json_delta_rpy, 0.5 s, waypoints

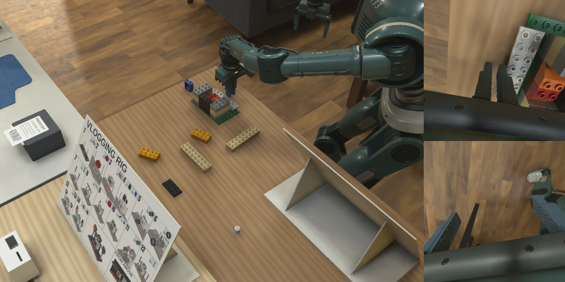R 308 -357 83, 0 -1 -100, -99 16 0, 110. L 525 34 29, 0 0 -100, 55 83 0, 9. Base. Camera 204 1268 1144, 21 -65 -73, -95 -30 0

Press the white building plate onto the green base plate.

{"right": {"position": {"x": 0.0, "y": 0.1, "z": 0.0}, "rotation": {"roll": 0.1, "pitch": -0.1, "yaw": 0.0}}, "left": {"position": {"x": 7.7, "y": 12.3, "z": -8.5}, "rotation": {"roll": -0.1, "pitch": 0.0, "yaw": 0.0}, "grip": 0.06}, "base": {"forward": 0.2, "left": 0.0, "turn_left": 0.0}}
